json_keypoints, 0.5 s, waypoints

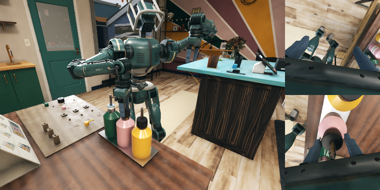R 480 -299 990, 0 1 -100, 82 -58 -1, 57. L 401 142 1194, 0 0 -100, 47 -88 0, 110. Base. Camera 1031 -466 1307, -84 39 -38, 42 91 2
{"right": {"points": [480.2, -299.9, 1110.2, 448.5, -276.5, 990.5, 511.4, -321.1, 989.9]}, "left": {"points": [400.7, 141.8, 1314.2, 431.0, 84.7, 1194.1, 370.2, 199.5, 1194.4]}, "base": [0.0, 0.0, 0.000]}

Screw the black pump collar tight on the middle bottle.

{"right": {"points": [480.7, -296.9, 1108.4, 442.5, -303.8, 988.5, 518.1, -288.7, 988.3]}, "left": {"points": [400.8, 141.9, 1314.1, 431.2, 84.8, 1194.0, 370.0, 199.5, 1194.3]}}
